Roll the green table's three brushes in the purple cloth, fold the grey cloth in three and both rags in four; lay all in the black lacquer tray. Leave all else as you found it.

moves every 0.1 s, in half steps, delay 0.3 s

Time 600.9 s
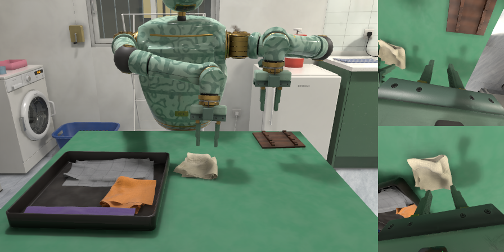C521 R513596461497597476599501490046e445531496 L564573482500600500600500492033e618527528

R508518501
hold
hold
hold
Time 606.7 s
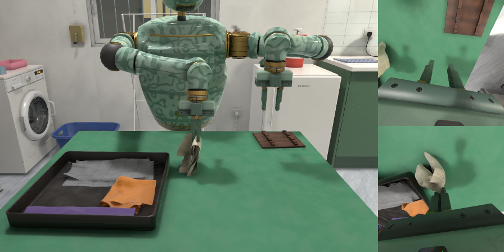C521 R502590461498597475600500493003e435529495 L566573484500600500600500492033e619527530

R479466494
R476468492
R474470490
R472470489
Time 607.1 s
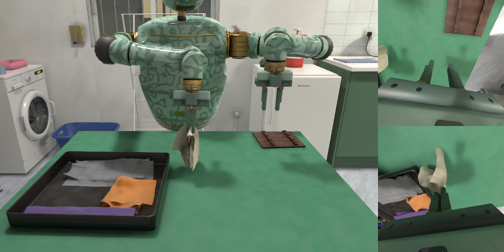C521 R498582460498597475600500493003e431524495 L566573484500600500600500492033e619527530

R476474490
R483480493502500500500
hold
R498498500
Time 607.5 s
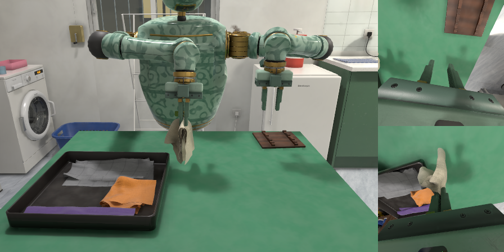C521 R492576457498597475600500493003e425520495 L566573484500600500600500492033e619527530

hold
hold
hold
hold
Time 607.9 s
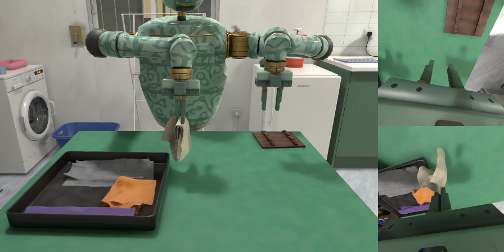C521 R491574457499597476600500493003e424518495 L566573484500600500600500492033e619527530

hold
hold
hold
hold
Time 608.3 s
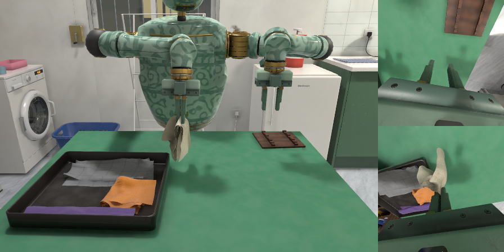C521 R491574457499597476600500493003e424518495 L566573484500600500600500492033e619527530

hold
hold
hold
hold
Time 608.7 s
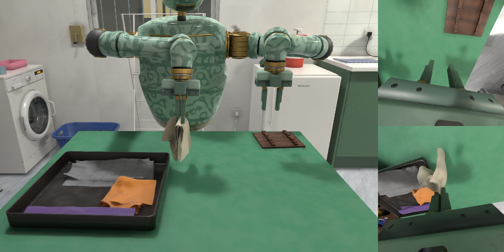C521 R491574457499597476600500493003e424518495 L566573484500600500600500492033e619527530

hold
hold
hold
hold
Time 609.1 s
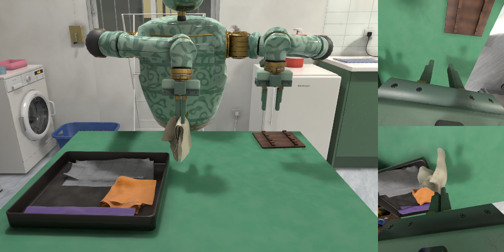C521 R491574457499597476600500493003e424518495 L566573484500600500600500492033e619527530

hold
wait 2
R479496494500500502500
R459494487
R446494481500500502500
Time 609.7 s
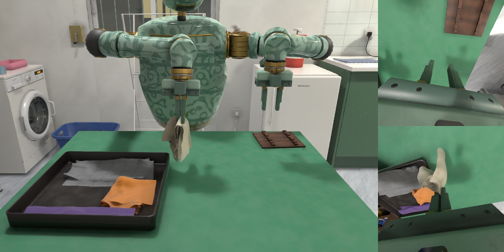C521 R491574457499597476600500493003e424518495 L566573484500600500600500492033e619527530

R437494477501500504500
R431494476501500504500
R426494474499500504500
R426494474499500504500
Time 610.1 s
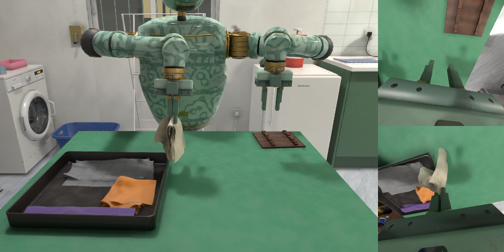C521 R483573454497597476600501493003e418518496 L566573484500600500600500492033e619527530

R429496476501500506500
R431498478
R431498478501500504500
R431498478501500504500
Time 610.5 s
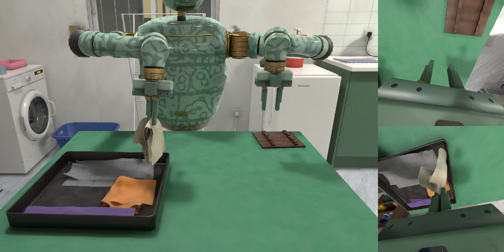C521 R468572448495597476600504493003e408518498 L565573484500600500600500492033e619527530

R429498478501500504500
R429500478499500504500
R429498478499500504500
R429498478501500504500
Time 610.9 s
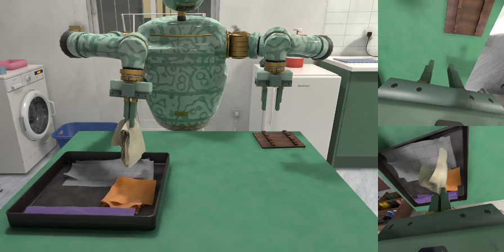C521 R452572443492597477600507493003e400520500 L566573484500600500600500492033e619527530

R429500480501500504500
R430500482499498504500
R432498482499498504500
R432498482501500504500
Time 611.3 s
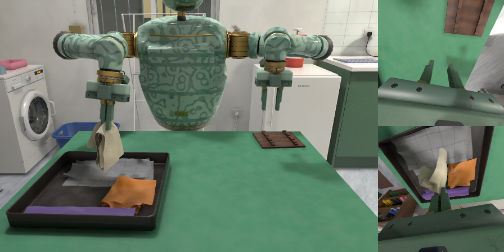C521 R436572438489597477599510493003e393521503 L566573484500600500600500492033e619527530

R434498483501500504500
R434500485499500506500
R432500485499500506500
R432502485501498504500
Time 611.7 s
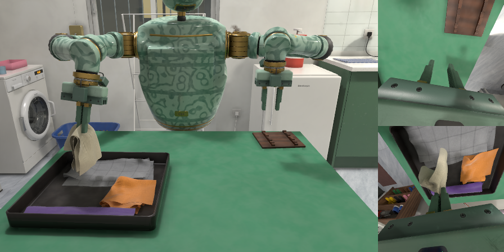C521 R421572433486596477599513494003e388523506 L565573484500600500600500492033e619527530

R430502486501498504500
R433504487499500506500
R435504489499500506500
R439504490499500504500
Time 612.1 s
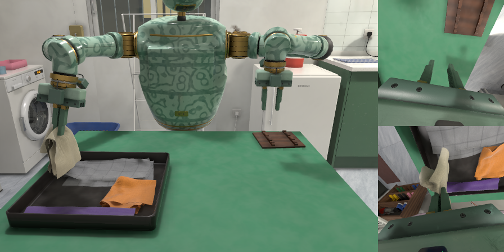C521 R406572430483596477599516495003e385524508 L566573484500600500600500492033e619527530

R443506490499498504500
R452508492499498506500
R460508495
R467508498501500504500
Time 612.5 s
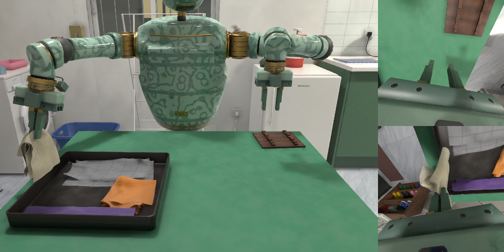C521 R391573427480595477598520495003e383526509 L566573484500600500600500492033e619527530

R471512499501500504500
R475516498499498504500
R476518500499498504500
R480518500
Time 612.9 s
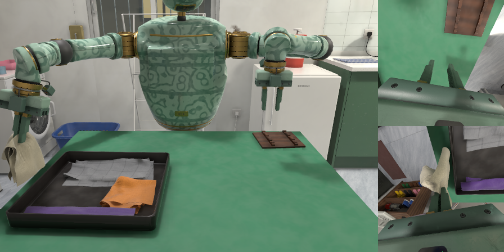C521 R382575426477595477597523496003e382527509 L566573484500600500600500492033e619527530

R482518499501498504500
R488518500
R494516501499500504500
R502512500499500504500
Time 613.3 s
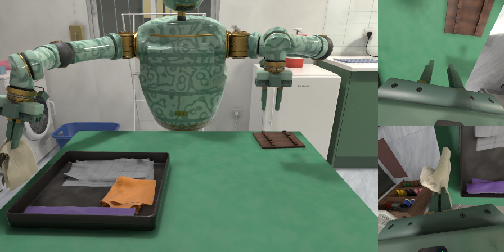C521 R377580425475594477597525497003e382529510 L565573484500600500600500492033e619527530

R512510500499500504500
R524508498499500504500
R534506498501500504500
R540506499501500504500
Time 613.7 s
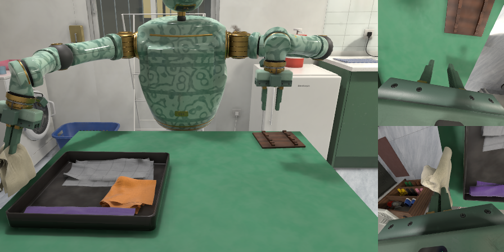C521 R375583425472593477596528498003e382531510 L565573484500600500600500492033e619527530

R542506499501500504500
R542508497501500506500
R540510497499500506500
R536512498499500506500
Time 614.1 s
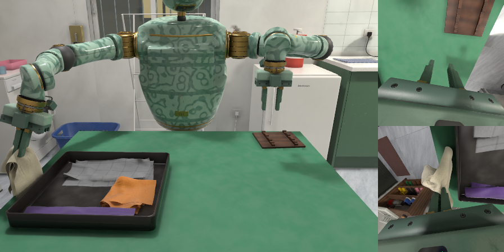C521 R382585424469592477595531498003e385532508 L566573484500600500600500492033e619527530

R532512498499498508500
R532516498499498508500e520500488
R532520498499498508500
R532520498501498508500
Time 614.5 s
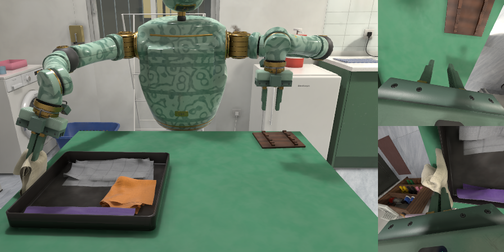C521 R391588423465591477593535498003e389533506 L566573484500600500600500492033e619527530

R529520501501498506500
R526520499
R526522499
R524522500
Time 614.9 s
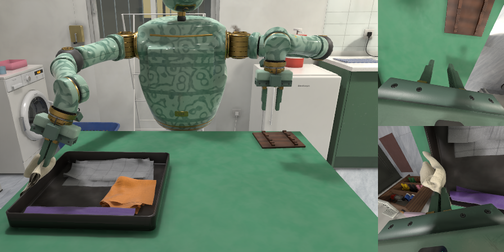C521 R398592423460588476591541499003e394534503 L566573484500600500600500492033e619527530

R522522500
R522520500
R522520500
R522520498
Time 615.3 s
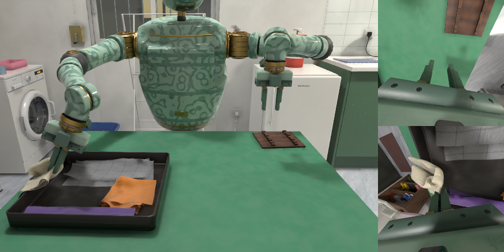C521 R404597423459588476591542500003e398537501 L566573484500600500600500492033e619527530

R520520499
R520518500
R520518500
R520516499
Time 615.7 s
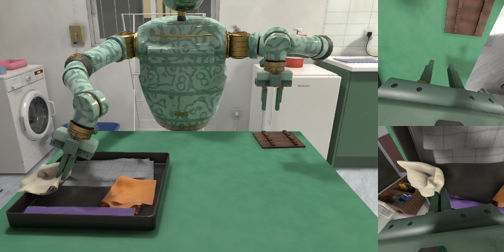C521 R409602422459588476591542500003e402540500 L566573484500600500600500492033e619527530

R520514499
R518514501
R520514500
R520514500
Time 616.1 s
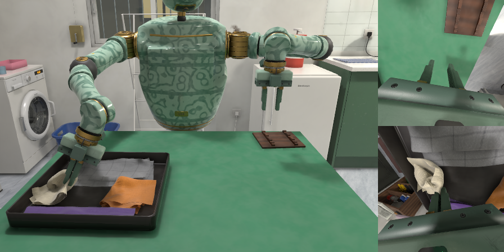C521 R413606422459588476591542500003e406542499 L566573484500600500600500492033e619527530

R520512499
R516510499
R512506500
hold
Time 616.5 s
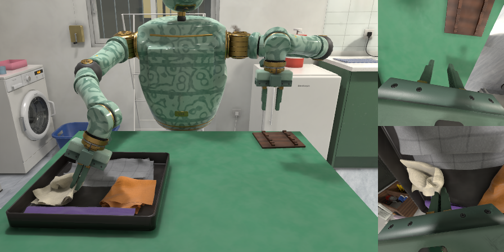C521 R418610422459588476591542500003e410544498 L566573484500600500600500492033e619527530

hold
R500500502
hold
hold
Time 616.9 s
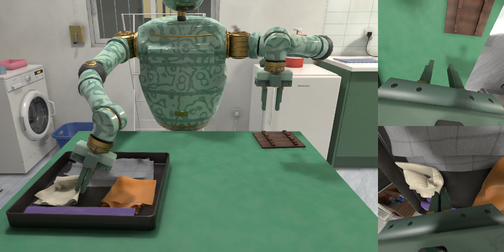C521 R420611421459588476591542500003e413545498 L566573484500600500600500492033e619527530

R506498499
R514500500
R518500501
R514500500500500500505
hold
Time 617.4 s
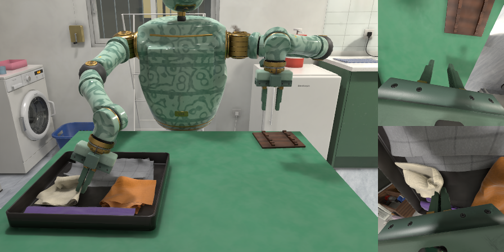C521 R421611421459588476591542500003e414545498 L565573484500600500600500492033e619527530

R498498500500500500507
R496496501
R494496501498500500507
R494496501
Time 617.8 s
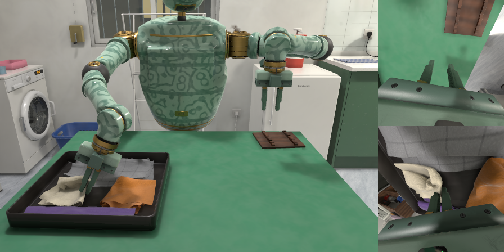C521 R424612421459588476591542500013e416546498 L566573484500600500600500492033e619527530

R496496501500500500500
R504496499
R512496500500500498500
R520494500501502494500
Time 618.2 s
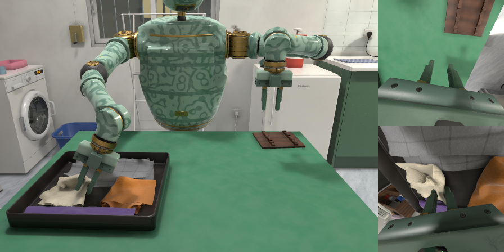C521 R423611421459588476591542500020e415545498 L566573484500600500600500492033e619527530

R526494499501502492500
R526494499500502490500
R524492500500502488500
R518484501499502484500
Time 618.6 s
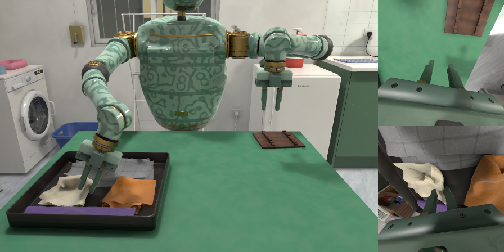C521 R426610421461589477592539499020e416545498 L566573484500600500600500492033e619527530

R514472502499502480500e473480497
R513462502498502478500
R507458505500502478500
R497456507500502480500
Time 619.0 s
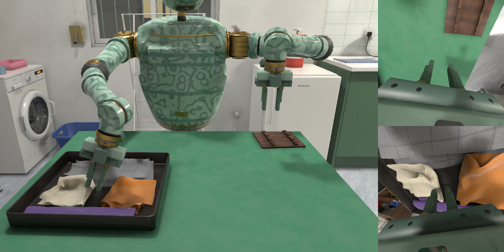C521 R431608421471593477595530498020e416544497 L566573484500600500600500492033e619527530

R490458510499504484500
R482456513500504486500
R476456514500502486500
R474458517500502486500
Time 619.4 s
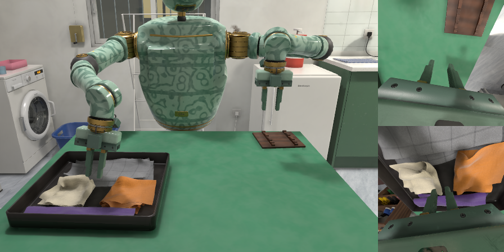C521 R431598422485596476599514496020e407539498 L566573484500600500600500492033e619527530

R474462517500502488500
R478468514501502492500
R484476511501502494500
R491486506
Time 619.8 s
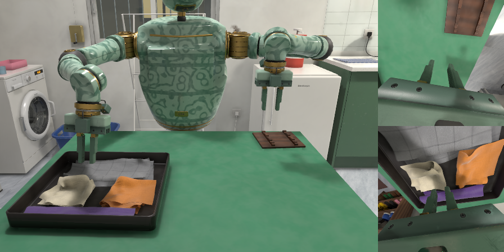C521 R426589425495597476600504494020e396536502 L565573484500600500600500492033e619527530

hold
hold
hold
R485514497
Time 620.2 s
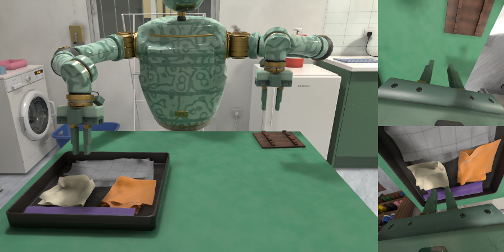C521 R423585427498597476600500493020e391534504 L566573484500600500600500492033e619527530

R468528491498500500503
R459538489496500501500
R457542487
R464544490496500501500
R471544495
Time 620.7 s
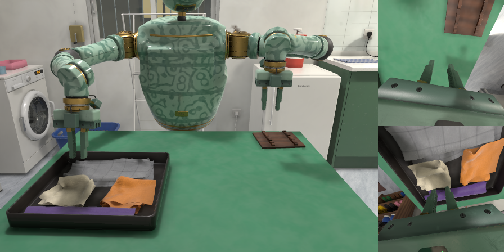C521 R420588426498597475600500493023e390535505 L566573484500600500600500492033e619527530

R480542500
R490542502498500498503
R494540503
R495538507
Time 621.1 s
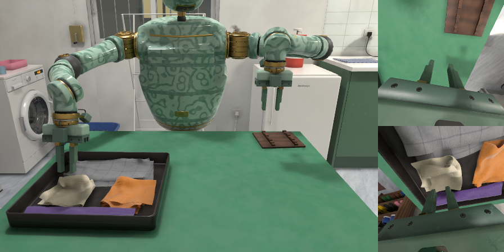C521 R412598423497596473600501493023e389541506 L566573484500600500600500492033e619527530

R497530509
R497520509
R500510510e492498503
R502504514
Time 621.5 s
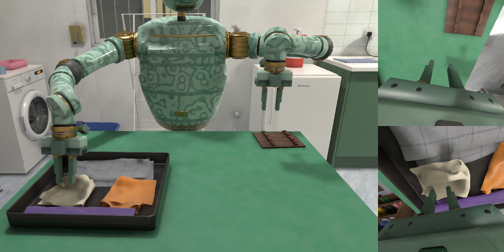C521 R410607424498596473600500493026e389545507 L566573484500600500600500492033e619527530

R501500518
R500500520
R501500520500500500497
R501500520
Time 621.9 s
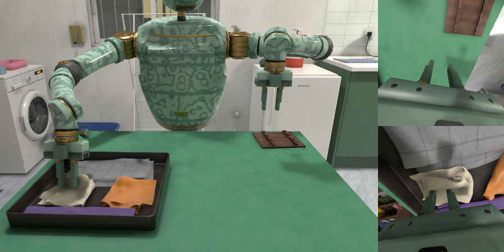C521 R410610426498596472600500493026e388546509 L566573484500600500600500492033e619527530

R501502518
R501502516
R500500514
R500500514
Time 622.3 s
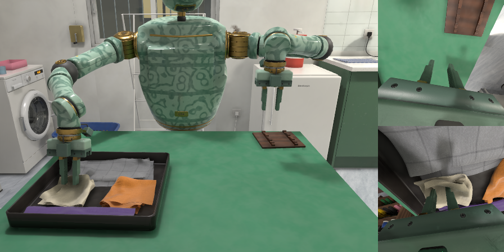C521 R411610430498596472600500493023e384546511 L566573484500600500600500492033e619527530

R500502512502500500503
R501502508
R501502504500500500500
R500504502500500500497
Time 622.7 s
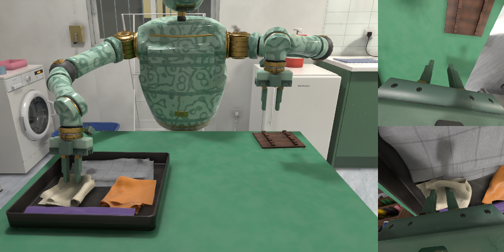C521 R411611433498596472600500493023e381546513 L566573484500600500600500492033e619527530

R500504502
R500502502
R500496502
R500488502
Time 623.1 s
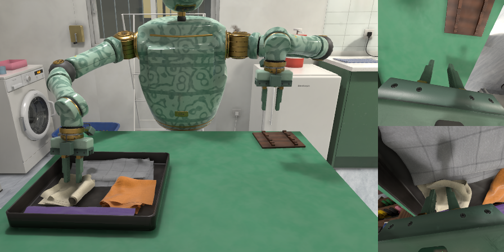C521 R411612434498596473600500493023e381546514 L566573484500600500600500492033e619527530

R500476502
R501466504500500500503
R501460504
R505456503
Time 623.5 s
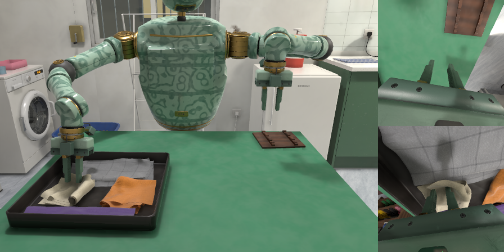C521 R411611434498596473600500493023e381546514 L566573484500600500600500492033e619527530

R513450504
R525442504
R539432503
R548428506
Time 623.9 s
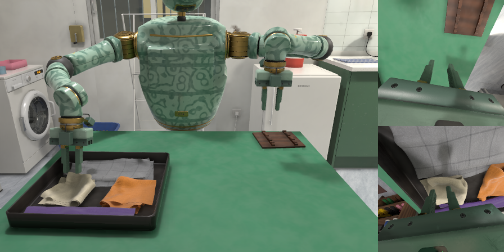C521 R411603435498596473600500493026e379542514 L565573484500600500600500492033e619527530

R544438507
R535452504
R521474502500500500500
hold
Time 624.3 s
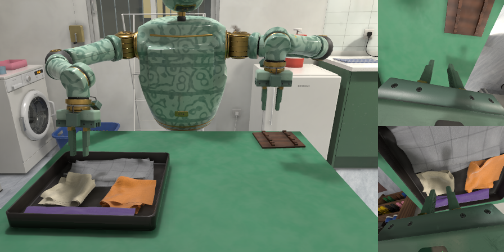C521 R419589436498596473600500493026e380536512 L566573484500600500600500492033e619527530

hold
hold
R504486511498500500511 L500498500500500500510
R508472525498500500522 L500498500500500500518
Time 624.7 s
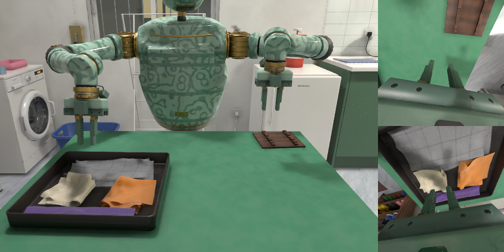C521 R424582437498596473600500493026e382532510 L566573484500600500600500492033e619527530

R508460535498500500500 L500498502
R511458539498500500512 L500500502500500500508
R512458543498500500500 L500500502
R510462543498500500508 L500498502500500500508
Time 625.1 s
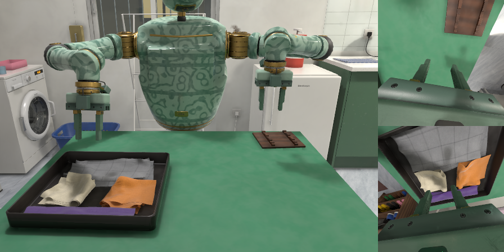C521 R425578440498596472600500493048e380531511 L566573483500600500600500492051e619527530

R510466547496500501500
R511468553496500501507 L498498500500500500507
R510470559496500499500 L500500500
R510472559496500501508 L500500502500500500508
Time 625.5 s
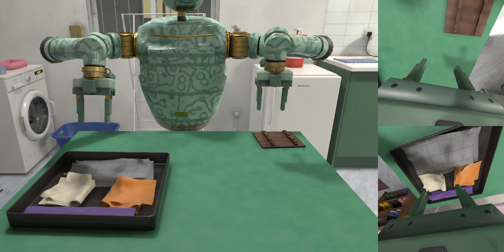C521 R427570449497595469600500493068e376526515 L566572484500600500600500492067e619527530

R510474559496500501500
R510478555496500501507 L500498500500500500507
R508482545498500500500
R506486535498500500500
